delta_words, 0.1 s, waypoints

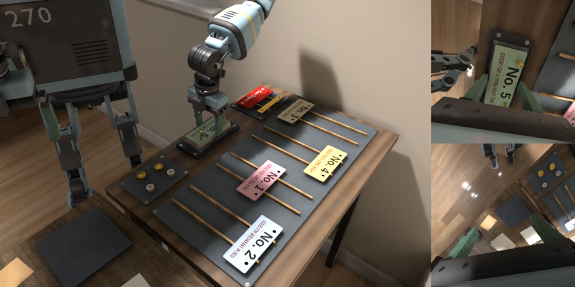R -358 373 461, 0 100 0, 95 0 32, 110. L -30 588 779, 0 100 0, 75 0 -66, 65. Base. Camera 627, -1 64 77, 100 2 0

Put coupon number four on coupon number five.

L right 1 up 13 tipaway 0 B500500500
